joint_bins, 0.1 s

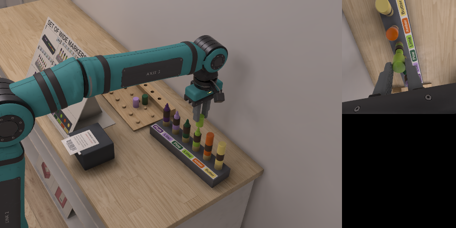R joints 5 5 90 0 84 -96, 712 -61 190, 0 0 -100, -100 -1 0, 24. Base. Camera 61 -710 971, 48 59 -65, 80 -60 5

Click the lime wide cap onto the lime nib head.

128 128 130 128 126 128 0 128 128 128
